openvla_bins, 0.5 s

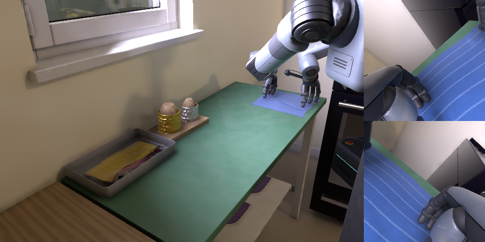R 585 -93 1415, 3 91 42, 61 -35 71, 42, tips 17 6 124, 25 65 124, 6 65 124, -16 87 121. L 442 -143 1526, 4 90 42, -69 33 -65, 43, tips 17 -6 123, 25 -66 124, 6 -66 124, -16 -87 121. Base. Camera 1344, -3 -90 -43

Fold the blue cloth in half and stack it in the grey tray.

129 129 131 128 128 128 113 128 128 128 128 128 128 128 128 128 128 128 128 129 128 130 129 127 127 114 128 128 128 128 128 128 128 128 128 128 128 128 128 128 128
